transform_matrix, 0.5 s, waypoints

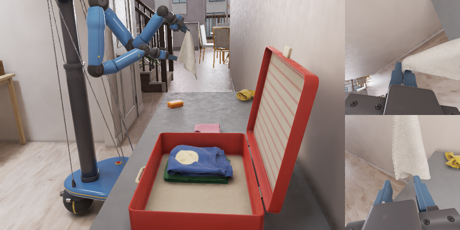R 508 -44 271, 87 38 -32, 40 -91 0, 44. L 616 -2 432, 74 35 -57, -52 -25 -82, 6. Base. Camera 109 -2039 574, 18 93 -32, 98 -20 -4
right matrix: 0.295 0.404 0.866 0.508 0.134 -0.915 0.381 -0.044 0.946 0.003 -0.323 0.271; gripper: 0.044
left matrix: 0.429 -0.517 0.741 0.616 -0.903 -0.248 0.350 -0.002 0.003 -0.819 -0.573 0.432; gripper: 0.006
base: 0.000 0.000 0.000

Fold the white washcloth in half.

right matrix: 0.297 0.376 0.878 0.510 0.122 -0.927 0.355 -0.042 0.947 0.002 -0.321 0.271
left matrix: 0.448 -0.512 0.734 0.618 -0.894 -0.260 0.364 -0.002 0.005 -0.819 -0.574 0.432; gripper: 0.000
